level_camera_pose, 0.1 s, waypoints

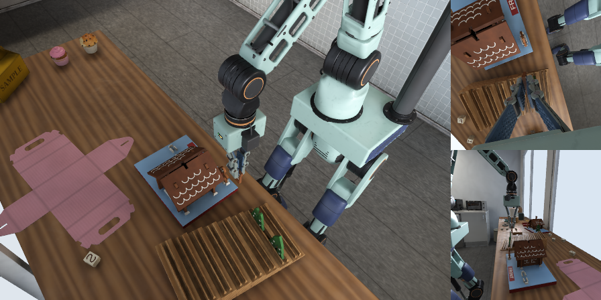R 31 674 475, 0 100 0, 84 0 55, 6. Base. Camera 1690, 0 78 62, 100 0 0
R508669369500600500584500555006 B500500500

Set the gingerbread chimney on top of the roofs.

R490665376500600499581500559004 B499500500
